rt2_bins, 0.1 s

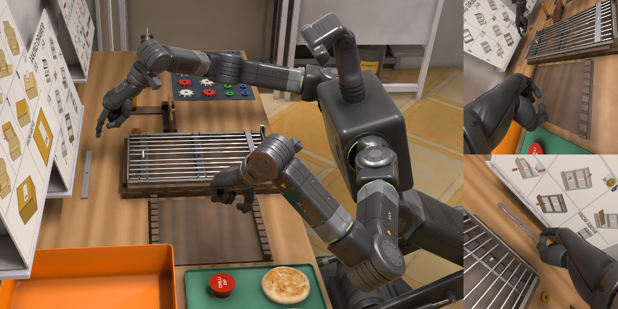R 731 -68 907, -2 -2 -100, 98 21 -3, 0, tips 32 78 94, 29 109 122, 5 40 64, -10 37 59, -22 37 55. L 467 340 938, 0 -1 -100, -65 76 0, 5, tips 17 -32 106, 18 -61 108, 7 -43 74, -10 -40 66, -21 -40 59. Base. Camera 639 1454 1803, -12 -83 -54, -99 11 5

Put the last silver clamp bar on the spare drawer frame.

0 131 114 130 129 125 114 255 128 128 128 128 128 128 128 128 128 128 128 128 128 128 128 128 128 128 128 128 128 242 128 128 128 128 128 128 128 128 128 128 128 128 128 128 128 128 128 128
